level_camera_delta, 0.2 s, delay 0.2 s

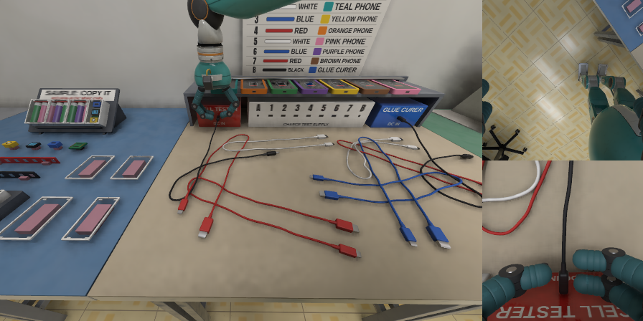R -71 202 448, -1 100 3, -100 0 -4, 17, tips 0 -17 130, 12 16 130, -12 16 130. L -401 -237 -157, 0 100 0, 70 0 72, 126, tips 0 75 145, 12 -74 147, -12 -74 147. Base. Head -46 39. Camera 253, 0 63 78, 100 0 0

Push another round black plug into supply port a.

R534489453499535500504t500498500i500502500m500502500 L500500500 B500500500 E501500
